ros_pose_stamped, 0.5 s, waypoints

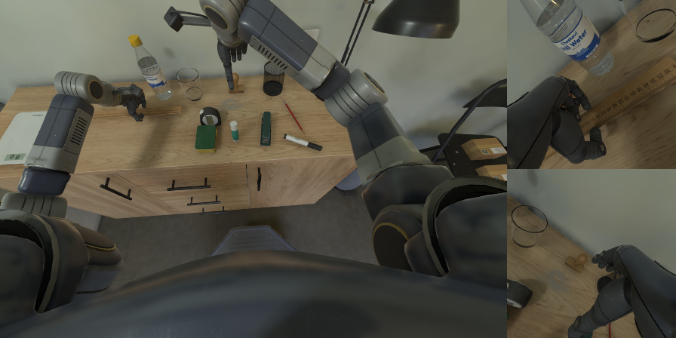R 577 26 186, 0 0 -100, 100 0 0, 96, tips 15 -12 123, 21 106 124, 4 106 125, -13 107 122, -28 104 102. L 597 363 22, 0 0 -100, -100 0 0, 17, tips 17 -24 107, 17 -68 108, 6 -44 65, -10 -40 59, -21 -40 53. Camera 95 -3 535, 43 -3 -90, -8 -100 0
right_pose: {position: {x: 0.5773, y: 0.0256, z: 0.1861}, orientation: {x: -0.707, y: -0.707, z: 0.001, w: 0.000}}
right_gripper: {position: 0.0960}
right_thumb: {thumb_x: 0.0149, thumb_y: -0.0120, thumb_z: 0.1231}
right_index: {index_x: 0.0211, index_y: 0.1056, index_z: 0.1242}
right_middle: {middle_x: 0.0039, middle_y: 0.1063, middle_z: 0.1253}
right_ring: {ring_x: -0.0126, ring_y: 0.1067, ring_z: 0.1216}
right_little: {little_x: -0.0282, little_y: 0.1043, little_z: 0.1022}
left_pose: {position: {x: 0.5972, y: 0.3626, z: 0.0224}, orientation: {x: -0.707, y: 0.707, z: 0.001, w: 0.001}}
left_gripper: {position: 0.0171}
left_thumb: {thumb_x: 0.0174, thumb_y: -0.0237, thumb_z: 0.1071}
left_index: {index_x: 0.0175, index_y: -0.0680, index_z: 0.1077}
left_middle: {middle_x: 0.0061, middle_y: -0.0436, middle_z: 0.0655}
left_ring: {ring_x: -0.0097, ring_y: -0.0403, ring_z: 0.0585}
left_little: {little_x: -0.0213, little_y: -0.0403, little_z: 0.0529}

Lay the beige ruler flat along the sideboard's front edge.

right_pose: {position: {x: 0.5773, y: 0.0255, z: 0.1858}, orientation: {x: -0.707, y: -0.708, z: 0.001, w: 0.000}}
left_pose: {position: {x: 0.5970, y: 0.3625, z: 0.0285}, orientation: {x: -0.707, y: 0.708, z: 0.001, w: 0.001}}
left_gripper: {position: 0.0023}
left_thumb: {thumb_x: 0.0176, thumb_y: -0.0274, thumb_z: 0.1053}
left_index: {index_x: 0.0181, index_y: -0.0633, index_z: 0.1061}
left_middle: {middle_x: 0.0061, middle_y: -0.0446, middle_z: 0.0641}
left_ring: {ring_x: -0.0099, ring_y: -0.0408, ring_z: 0.0582}
left_little: {little_x: -0.0214, little_y: -0.0413, little_z: 0.0517}
